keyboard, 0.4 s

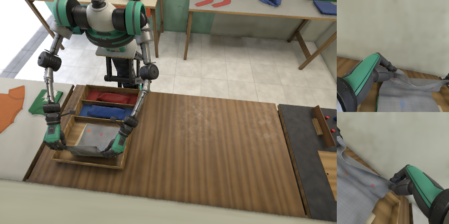R -566 818 222, 5 92 -39, 11 -40 -91, 0, tips 16 43 124, 23 52 126, 6 47 126, -13 47 122, -28 49 109. L -343 830 196, -80 53 -29, -22 20 96, 0, tips 13 -43 125, 21 -53 126, 9 -52 127, -12 -47 122, -27 -49 110. Base. Camera 962, 1 88 48, 100 -1 0

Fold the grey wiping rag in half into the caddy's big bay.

R> d2 f18 w17 i1 q1 L> d1 f16 w13 e5 l1
